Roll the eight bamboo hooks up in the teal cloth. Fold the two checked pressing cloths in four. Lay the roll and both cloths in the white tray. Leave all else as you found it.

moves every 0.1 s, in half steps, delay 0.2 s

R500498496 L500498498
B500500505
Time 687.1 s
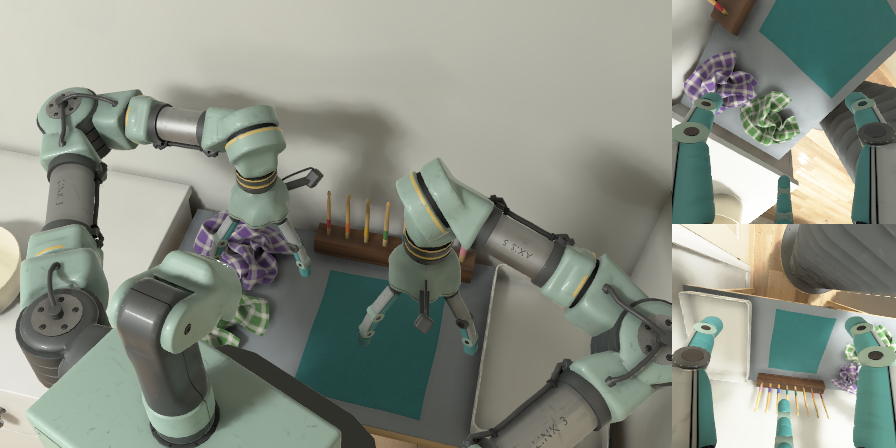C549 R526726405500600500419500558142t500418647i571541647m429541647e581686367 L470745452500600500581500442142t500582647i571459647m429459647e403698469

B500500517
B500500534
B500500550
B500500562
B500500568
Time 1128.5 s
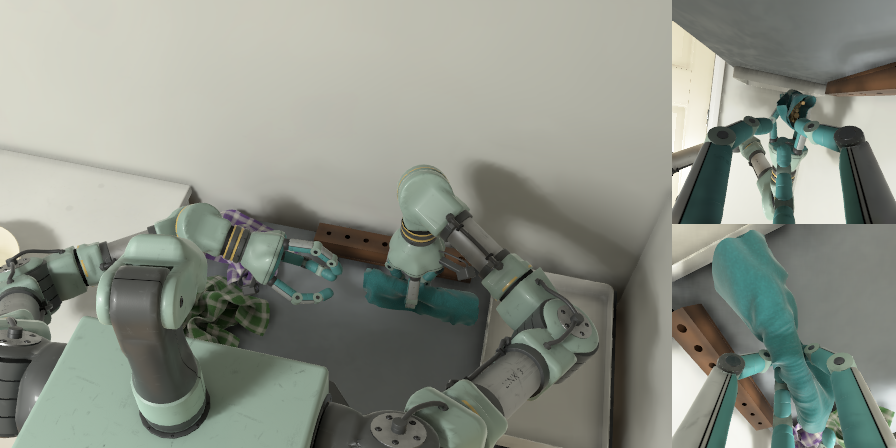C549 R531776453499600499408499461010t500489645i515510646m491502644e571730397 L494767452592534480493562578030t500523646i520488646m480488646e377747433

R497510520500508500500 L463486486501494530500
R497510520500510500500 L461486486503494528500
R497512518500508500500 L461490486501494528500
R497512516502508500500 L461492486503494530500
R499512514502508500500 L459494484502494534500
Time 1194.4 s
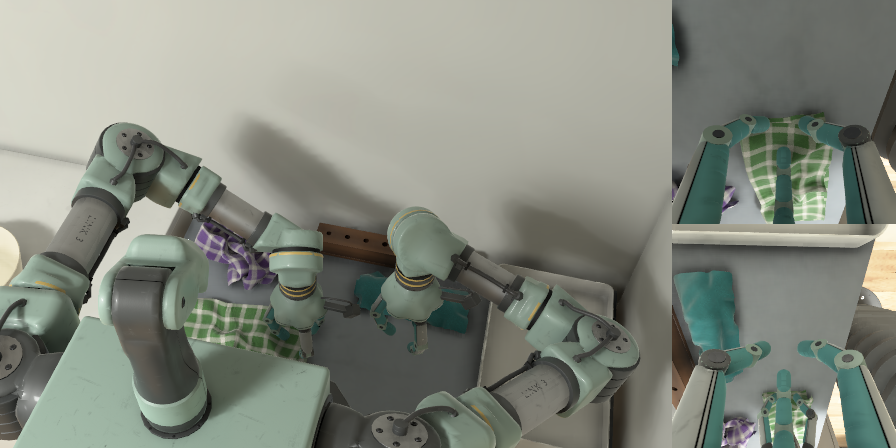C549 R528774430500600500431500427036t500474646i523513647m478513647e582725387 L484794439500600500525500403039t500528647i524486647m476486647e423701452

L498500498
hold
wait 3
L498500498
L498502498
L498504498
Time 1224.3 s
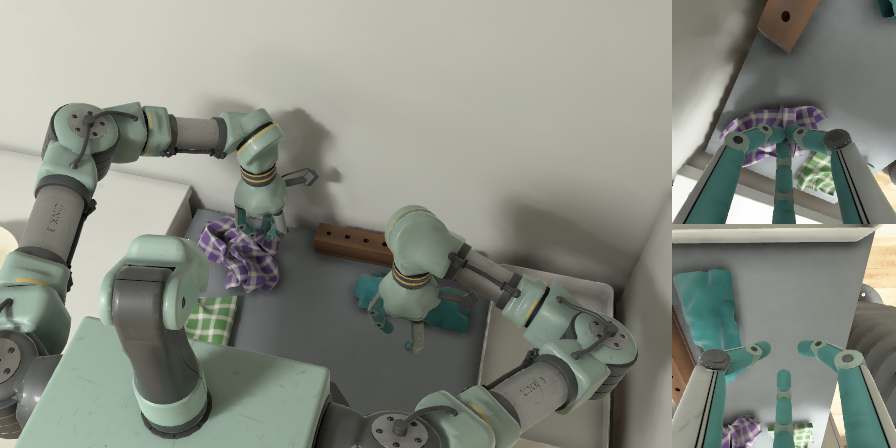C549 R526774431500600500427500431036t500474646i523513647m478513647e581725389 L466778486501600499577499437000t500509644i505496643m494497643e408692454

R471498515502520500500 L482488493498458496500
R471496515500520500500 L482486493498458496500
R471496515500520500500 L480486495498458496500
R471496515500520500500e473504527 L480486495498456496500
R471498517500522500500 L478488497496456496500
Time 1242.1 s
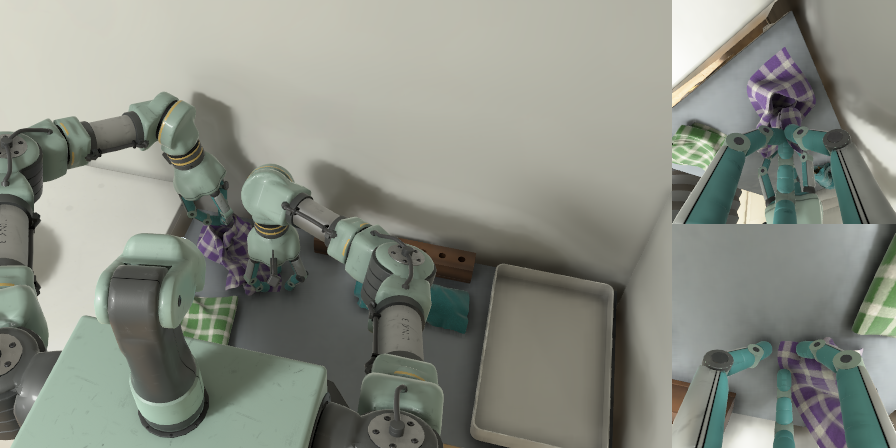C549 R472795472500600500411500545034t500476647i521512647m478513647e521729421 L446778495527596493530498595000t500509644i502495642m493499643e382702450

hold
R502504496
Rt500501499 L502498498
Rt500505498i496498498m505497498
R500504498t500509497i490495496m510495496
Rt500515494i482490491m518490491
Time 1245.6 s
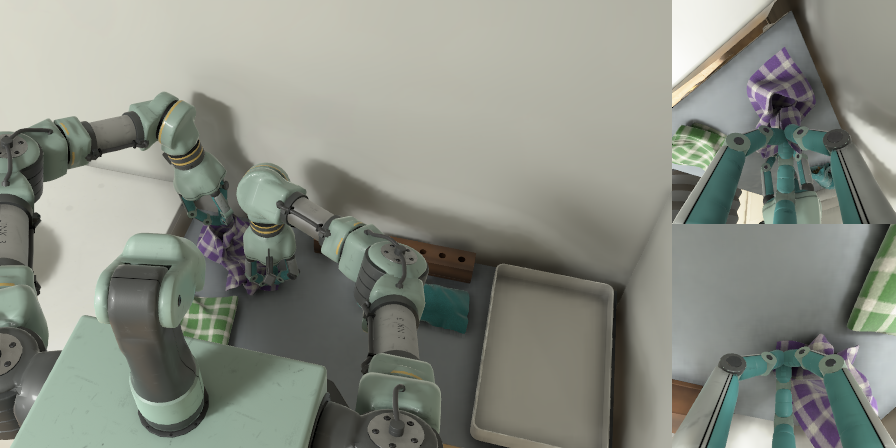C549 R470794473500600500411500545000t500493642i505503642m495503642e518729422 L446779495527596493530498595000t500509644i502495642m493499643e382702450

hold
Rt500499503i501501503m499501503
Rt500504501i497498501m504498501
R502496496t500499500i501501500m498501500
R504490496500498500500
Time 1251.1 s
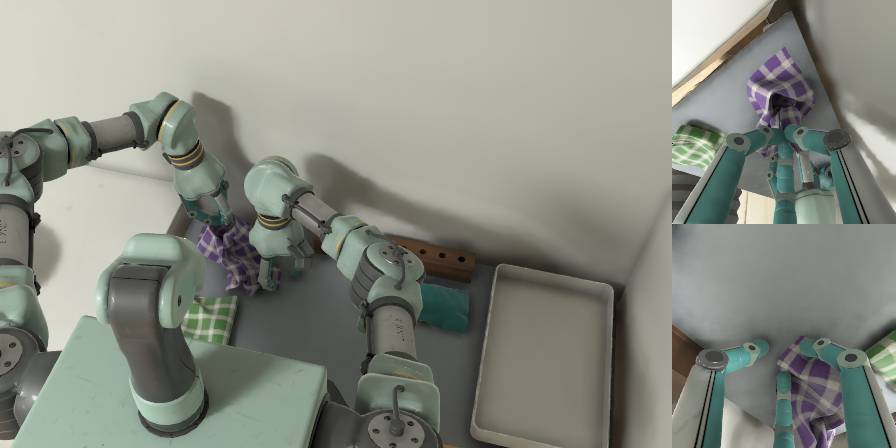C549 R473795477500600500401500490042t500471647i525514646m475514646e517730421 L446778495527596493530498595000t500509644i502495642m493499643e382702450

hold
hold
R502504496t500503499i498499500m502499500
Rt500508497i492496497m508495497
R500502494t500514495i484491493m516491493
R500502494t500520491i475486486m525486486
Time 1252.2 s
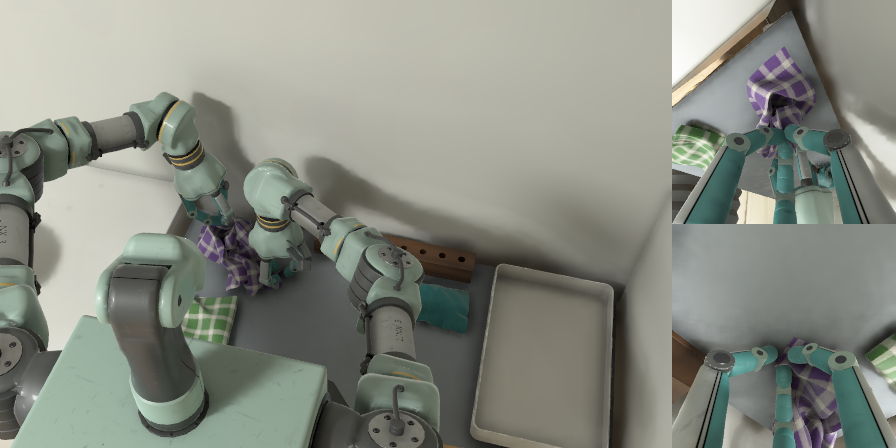C549 R472796477500600500400500491024t500479645i517509644m484509644e516730421 L446778495526596493530498595000t500509644i502495642m493499643e382702450

R498506494t500518491i478488487m522488487
Rt500516492i481489488m519489488
Rt500490505i510507506m490507506
Rt500494504i503504503m498503503
R502502496t500501500i494499498m507498498
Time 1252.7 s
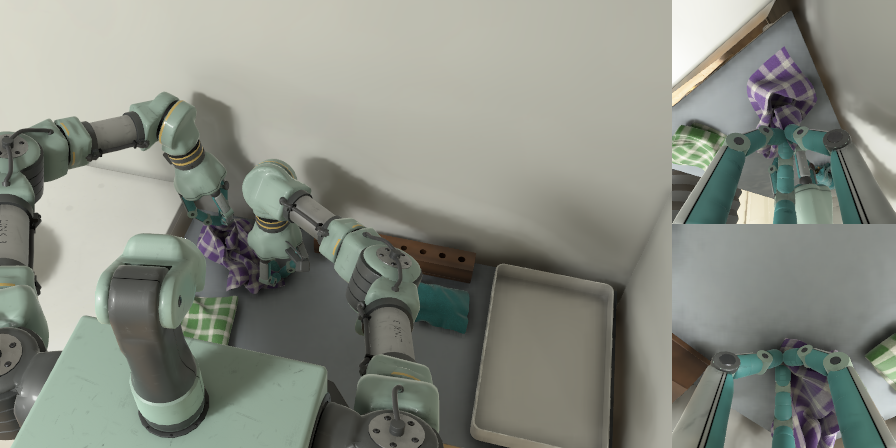C549 R472797477500600500400500491002t500491641i508502640m491503641e516731421 L446779495526596493530498595000t500509644i502495642m493499643e382702450

Rt500509496i486493492m514493492
R500504496t500508497i489494494m511494494
Rt500513494i482491488m518490488
R500502496t500511494i483492489m517491489
R500502496t500514492i479490485m522489485
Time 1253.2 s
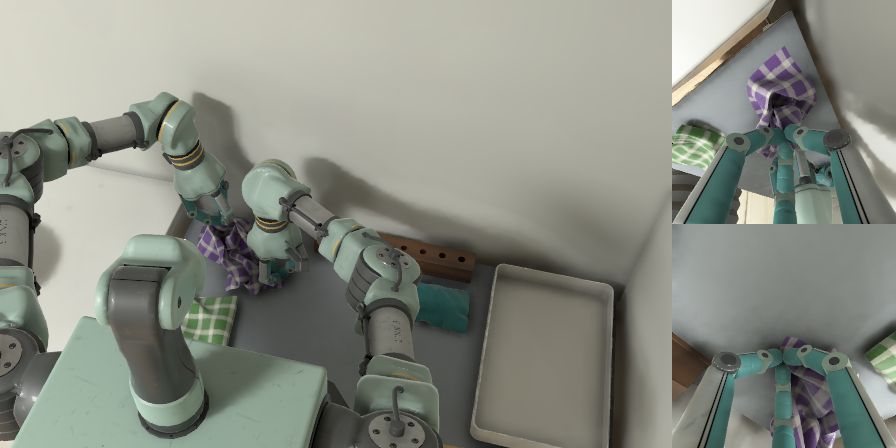C549 R472796477500600500400500491002t500491642i508502641m492503642e515730421 L446779495526596493530498595000t500509644i502495642m493499643e382702450

R498502494t500515491i478489484m523488483
Rt500516491i478489483
R498504494i477489483m523488483
Rt500516490
R498504494m524488482
R498502494
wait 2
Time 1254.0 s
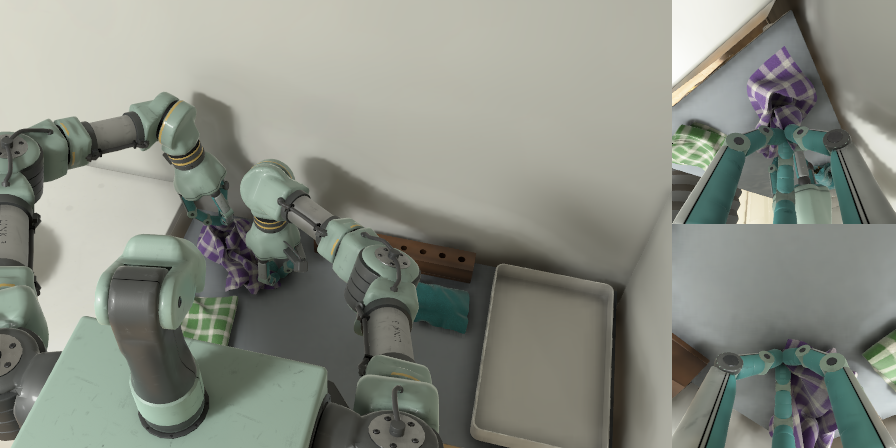C549 R471796476500600500400500491000t500491642i507502642m492503642e515730421 L446778495526596493530498595000t500509644i502495642m493499643e382702450

R498504496
hold
R500502496
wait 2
R502496494500498502500 L500494496
R502490494500496502500 L500492496
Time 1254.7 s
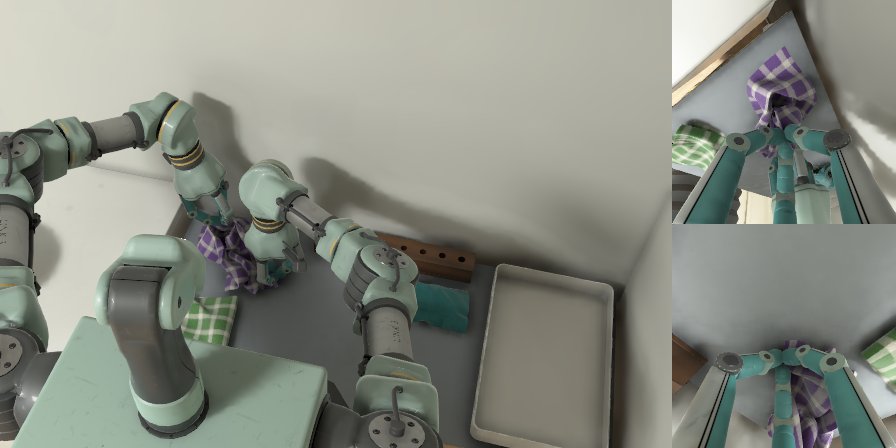C549 R471796476500600500400500491000t500491642i507502642m492503642e515730421 L446779495526596493530498595000t500509644i502495642m493499643e382702450

R504484496 L500488494
R506476496500496502500i477489482 L500488494
R508470496500496502500 L500484492
R508466496502494504500 L500484492
R510462496504486506500 L500482490
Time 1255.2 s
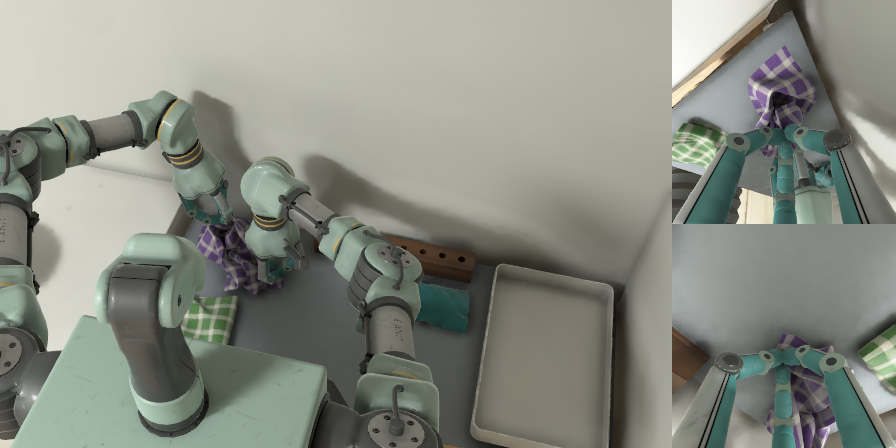C549 R471794476499600500401499488000t500491642i507502642m492503642e517730421 L446777494527596493530498595000t500509644i502495642m493499643e381702450

R512460497504478508500 L501482488500500498500
R516454497504472508500 L501478486
R516450497504470508500 L503476486500500496500
R520446495506468510500 L503474484
R520444495506468510500 L503474484498500498500
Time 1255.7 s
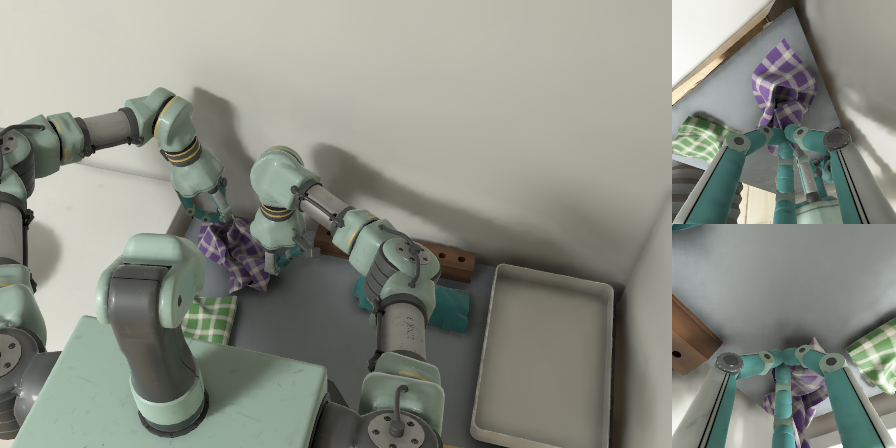C549 R474785476493600502404494472000t500491642i507502642m492503642e523727422 L446773492528596494530498595000t500509644i502495642m493499643e379700450

R522444495506468510500 L503472484498500498500
R522444493506468510500 L505470484
R520446493506468510500 L505470484500500496500
R520448493508470510500t500516490 L503470482
R518448493508470510500 L503470482
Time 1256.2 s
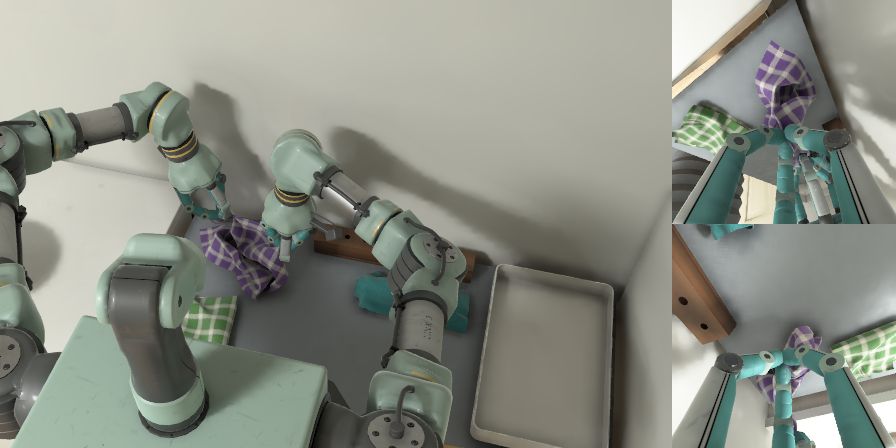C549 R478774476485599503414489450000t500491642i507501642m492503642e532724421 L446768490530595493530498595000t500509644i502495642m493499643e377697449

R518450493510470510500m524487482 L503470484498500498500
R518450493510468510500 L505468484498500498500
R518450493510468510500 L505468484
R516450491510468510500 L505466482500500498500
R518450491510470510500 L505466484500500498500
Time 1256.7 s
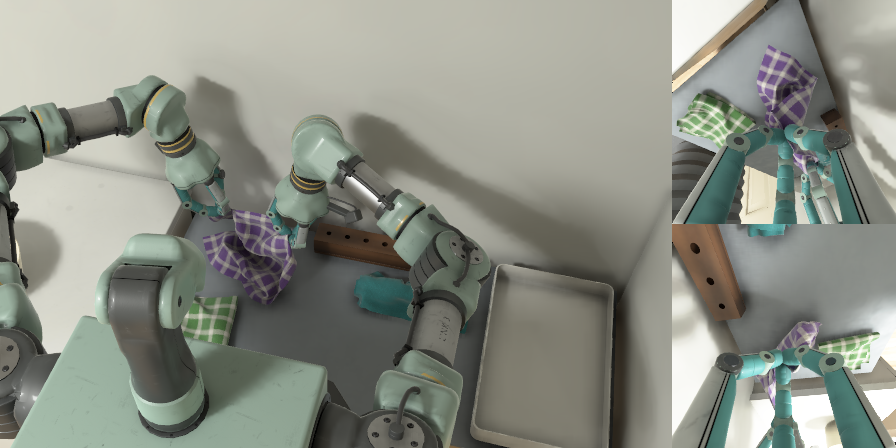C549 R480765475478597506426487434000t500491642i507501642m492503642e540722420 L447763487531595492530498595000t500509644i502495642m493499643e374694448

R516450491510470510500 L505464484500500496500
R516454493510472508500 L505466484
R512466493508478506500 L503474488
hold
Rt500516490
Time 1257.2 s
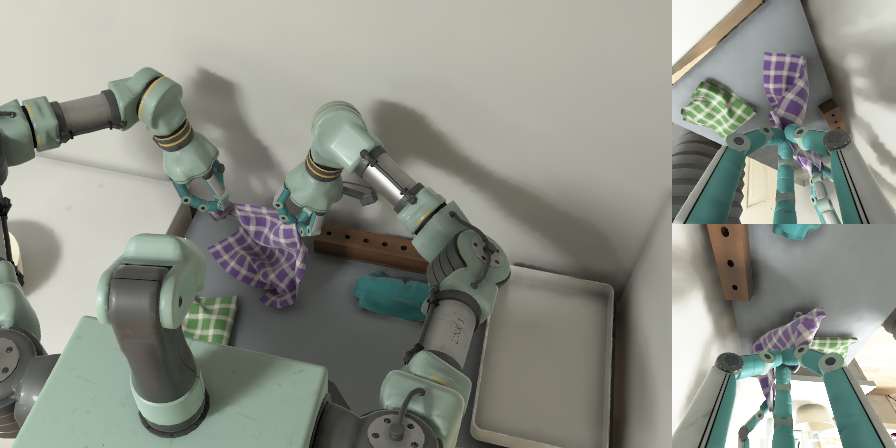C549 R483756474470595507442488419000t500491642i507500642m492503642e545719418 L448756485533594492530497595000t500509644i502495642m493499643e372692447

L502496496
hold
hold
hold
hold
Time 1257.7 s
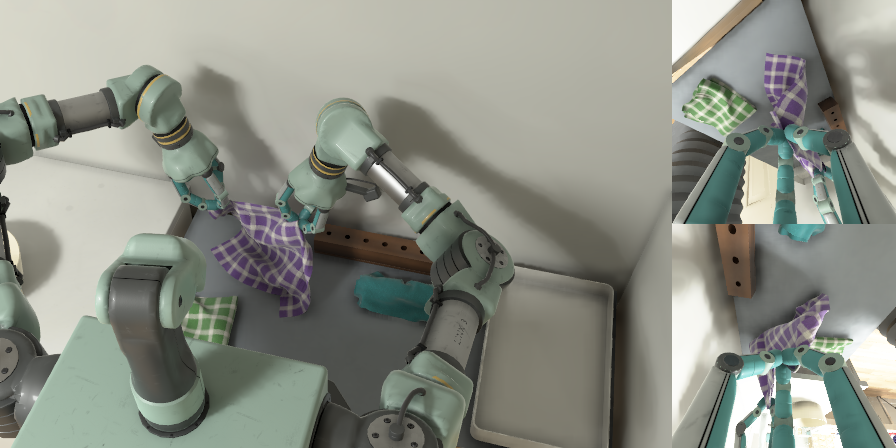C549 R484755474470595507444488418000t500491642i507500642m492503642e545719418 L448756484533594492530498595000t500509644i502495642m493499643e372691447

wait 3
R504480496 L502482494
R508464494 L504464492500500498500
R512450491500498498500 L507450488
R513448489 L509448486
R515448487500498496500 L509448482498500498500
R517450487 L511450482
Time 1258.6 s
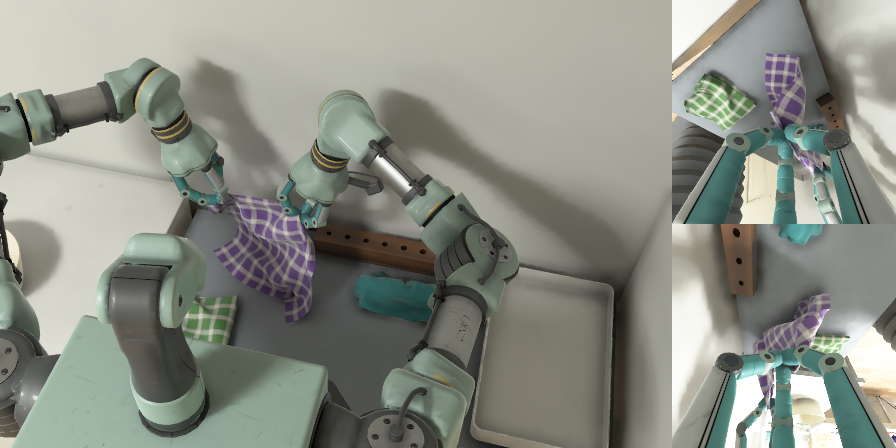C549 R485749473470595507444488418000t500491642i507500642m492503642e547715419 L448750483534594492530497595000t500509644i502495642m493499643e371688446

R517452485500496498500 L511452480498500498500
R517454483500496498500 L513454481500500498500
R519456481 L513456479500500498500
R519456481500498498500 L513456479500500498500
R521458479500498498500 L513458477
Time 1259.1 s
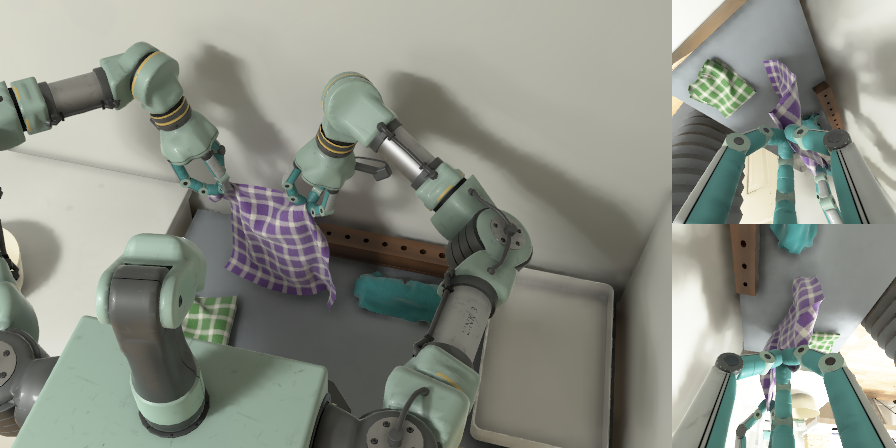C549 R488740470472596506446490416000t500491642i507500642m492503642e550707418 L450741480535593492530498596000t500509644i502495642m493499643e371684446

R521458477 L515458473
R523458473500498498500 L519458471
R523458469500498498500 L521458469
R526458465500498498500 L524460465
R526460463500498498500 L524460463
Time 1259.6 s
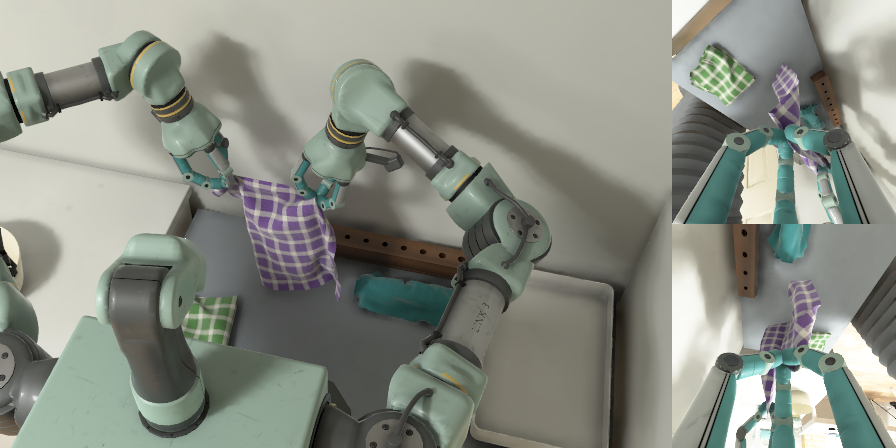C549 R492732466473596506447491416000t500491642i507500642m492503642e555700417 L454733475536593491530497596000t500509644i502495642m493499643e371680445

R528462461500498498500 L524462461
R526464459498498498500 L524464461
R526468459498498498500e523482485 L524466461
R524472459498498498500 L524470459e512482501
R522478459500498498500 L522478459e512484501
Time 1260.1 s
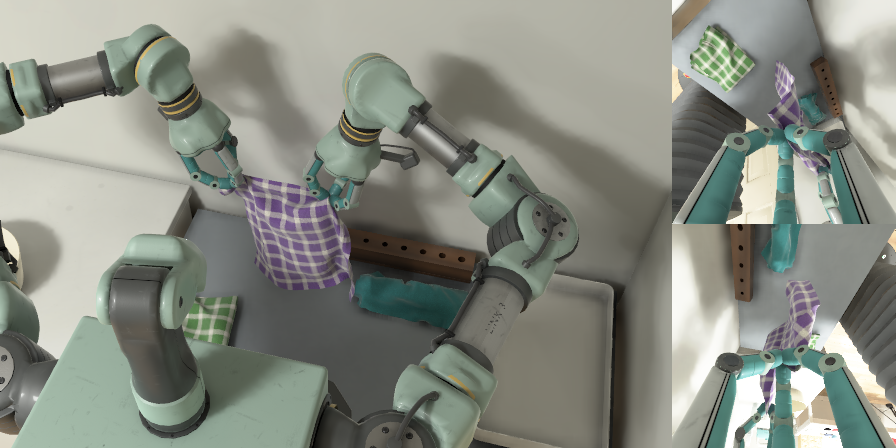C549 R498724458475597506448491415000t500491642i507500642m492503642e562694413 L459725467536593492529497596000t500509644i502495642m493499643e373676445

R520480459500498498500 L520480461
R518488459500498498500 L516488461
R518492461 L514492461
R516492461 L514492463
R514494463 L514494463
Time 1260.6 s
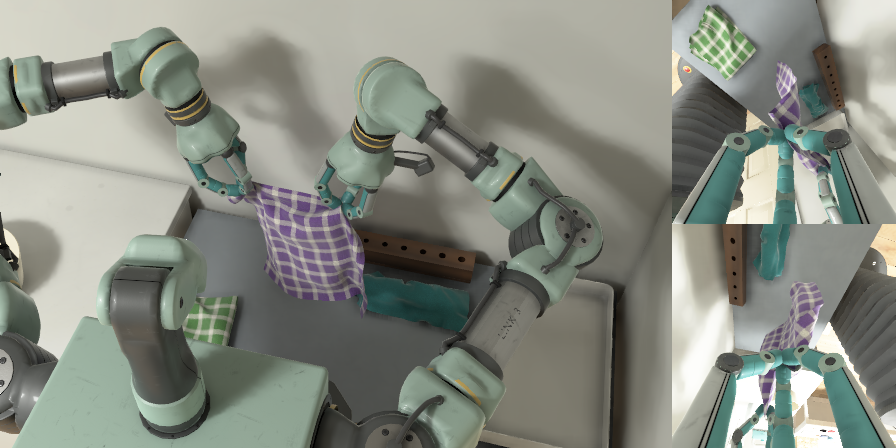C549 R502722451476597505449492415000t500491642i507500642m492503642e568691408 L462722460536593491530497595000t500509644i502495642m493499643e374673444

R512494461 L512494462
R512496461 L510494460
R512496459 L510494460
R512496461 L510496458
R510496460 L510496458
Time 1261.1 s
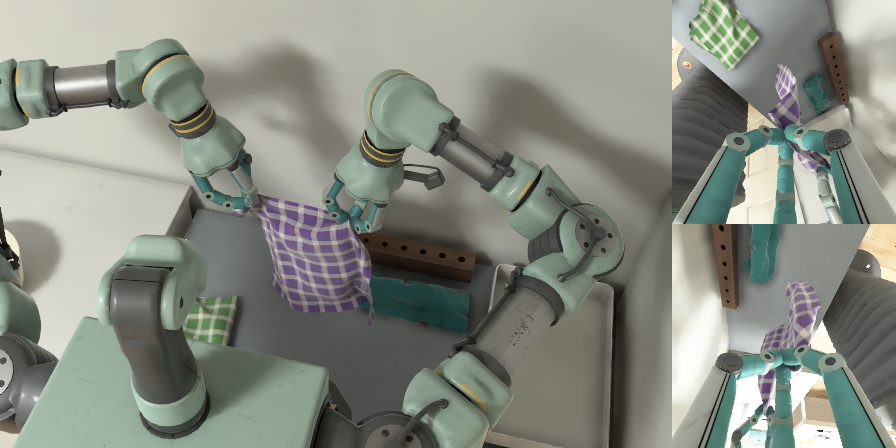C549 R505721442476597505449492415000t500491642i507500642m492503642e573690404 L465721452536593492530497596000t500509644i502495642m493499643e375672444

R508496460 L508496458
R506496458 L506496458
R506496458 L506496458
R506496458 L504496458
R504496460 L504498460
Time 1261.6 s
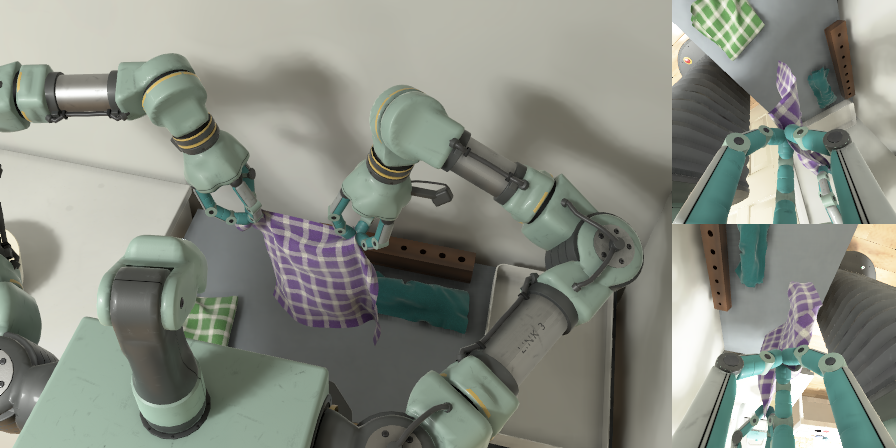C549 R506721435476597505449492415000t500491642i507500642m492503642e577689400 L466721444536593491530497596000t500509644i502495642m493499643e375671445

R501498470 L501498470
R501498482
hold
hold
hold
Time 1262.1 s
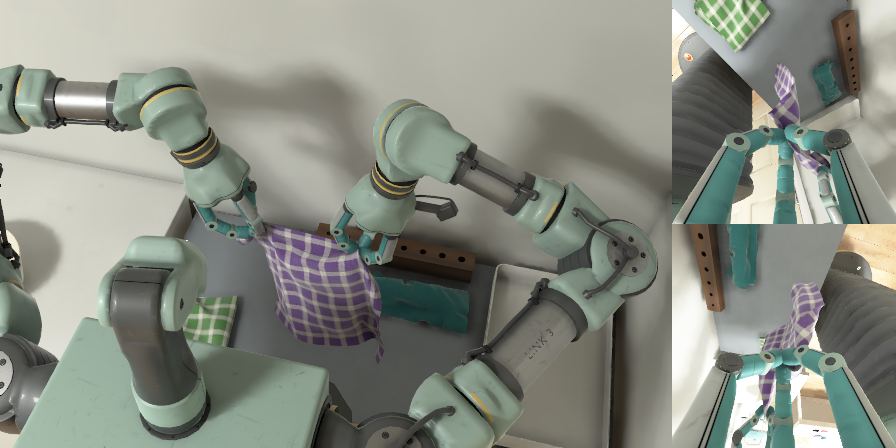C549 R507721430476597505449492415000t500491642i507500642m492503642e579689397 L467721440536593491530497596000t500509644i502495642m493499643e376671445

hold
hold
hold
L498498498
hold
